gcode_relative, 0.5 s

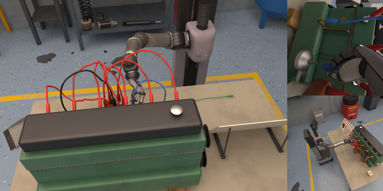R 614 -457 238, 49 -43 -76, 71 70 6, 7, tips 10 32 105, 17 52 106, 2 51 105, -8 32 49. Base. Camera 1388 -459 1102, -69 4 -72, 10 99 -4

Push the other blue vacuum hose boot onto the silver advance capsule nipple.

G91 G1 X-1.2 Y1.3 Z-11.9 A0.5 B-0.7 C0.0 S0.0
M100 (thumb) 2.0 6.4 -2.8
